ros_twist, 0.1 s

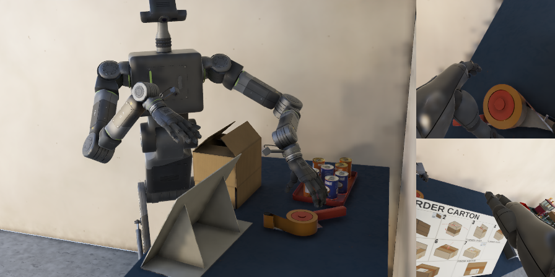R 474 -7 1094, 17 21 -96, 87 42 25, 28, tips 56 104 75, 27 143 97, 4 151 106, -18 145 98, -39 120 89. L 543 385 882, 0 0 -100, -92 -39 0, 96, tips 15 26 114, 21 -121 114, 4 -122 116, -12 -122 112, -29 -118 91. Base. Camera 1990 -203 1592, -94 18 -30, 19 98 -4

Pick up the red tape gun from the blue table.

right_twist: {linear: {x: 0.000, y: 0.000, z: 0.000}, angular: {x: 0.00, y: 0.00, z: 0.00}}
right_gripper: {position: 0.028}
right_thumb: {thumb_x: 0.000, thumb_y: 0.000, thumb_z: 0.000}
right_index: {index_x: 0.000, index_y: 0.000, index_z: 0.000}
right_middle: {middle_x: 0.000, middle_y: 0.000, middle_z: 0.000}
right_ring: {ring_x: 0.000, ring_y: 0.000, ring_z: 0.000}
right_little: {little_x: 0.000, little_y: 0.000, little_z: 0.000}
left_twist: {linear: {x: -0.007, y: -0.007, z: -0.207}, angular: {x: 0.00, y: 0.00, z: 0.09}}
left_gripper: {position: 0.096}
left_thumb: {thumb_x: 0.000, thumb_y: 0.000, thumb_z: 0.000}
left_index: {index_x: 0.000, index_y: 0.000, index_z: 0.000}
left_middle: {middle_x: 0.000, middle_y: 0.000, middle_z: 0.000}
left_ring: {ring_x: 0.000, ring_y: 0.000, ring_z: 0.000}
left_little: {little_x: 0.000, little_y: 0.000, little_z: 0.000}
cmd_vel: {linear: {x: 0.000, y: 0.000}, angular: {z: 0.00}}
